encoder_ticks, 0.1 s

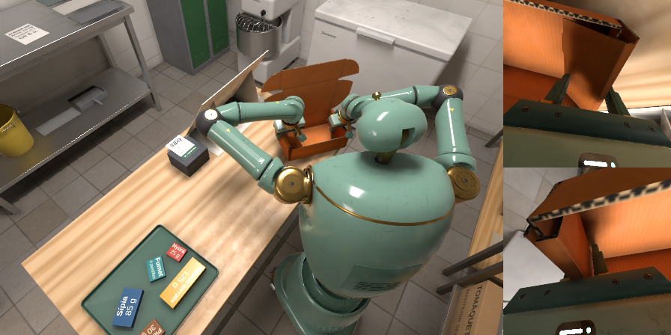R joints 124 16 -109 106 103 -81 99, 550 -16 25, 36 6 -93, -28 96 -4, 19. L joints 133 55 -109 134 111 -91 121, 475 206 66, 31 -3 -95, -25 96 -11, 63. Torso joints 165. Base. Camera -305 355 911, 59 0 -81, 0 -100 0
3460,2232,809,3252,3221,1127,3174,19,3558,2678,809,3574,3312,1014,3427,63,165,0,0,2048

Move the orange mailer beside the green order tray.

3456,2232,804,3257,3203,1132,3185,19,3553,2637,766,3586,3255,964,3507,44,164,0,0,2048
